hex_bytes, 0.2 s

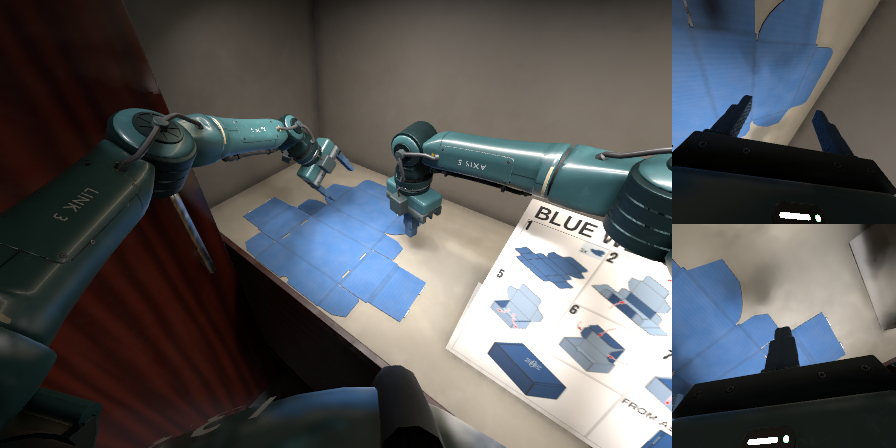R 168 406 425, 16 99 2, 48 -7 -87, 0. L 12 399 608, 59 77 25, 49 -58 65, 85. Base. Head 12 42. Camera 505, 0 67 74, 100 0 0

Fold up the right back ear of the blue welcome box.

800800800800800800FFF7B864F7F29AB77277C3A0800800800800800
